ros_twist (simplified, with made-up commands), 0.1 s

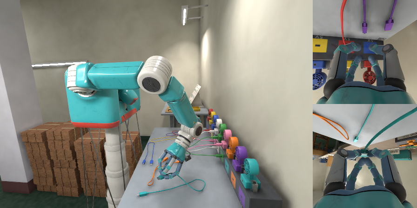R 354 -291 84, -50 -50 -70, 23 -86 45, 11, tips 0 -18 122, 15 0 121, 0 6 117, -5 0 116. L 500 367 73, 68 19 -71, -67 55 -50, 29, tips 0 22 123, 21 0 123, 0 -21 123, -21 0 123. Base. Camera 466 -827 465, -22 96 -19, 97 22 -5

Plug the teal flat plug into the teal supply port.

right_twist: {linear: {x: 0.086, y: 0.090, z: 0.013}, angular: {x: -0.05, y: -0.04, z: 1.18}}
right_gripper: {position: 0.000}
right_thumb: {thumb_x: 0.000, thumb_y: 0.000, thumb_z: 0.000}
right_index: {index_x: 0.000, index_y: 0.000, index_z: 0.000}
right_middle: {middle_x: 0.000, middle_y: 0.000, middle_z: 0.000}
right_ring: {ring_x: 0.000, ring_y: 0.000, ring_z: 0.000}
left_twist: {linear: {x: 0.000, y: 0.000, z: 0.000}, angular: {x: 0.00, y: 0.00, z: 0.00}}
left_gripper: {position: 0.029}
left_thumb: {thumb_x: 0.000, thumb_y: 0.000, thumb_z: 0.000}
left_index: {index_x: 0.000, index_y: 0.000, index_z: 0.000}
left_middle: {middle_x: 0.000, middle_y: 0.000, middle_z: 0.000}
left_ring: {ring_x: 0.000, ring_y: 0.000, ring_z: 0.000}
cmd_vel: {linear: {x: 0.000, y: 0.000}, angular: {z: 0.00}}
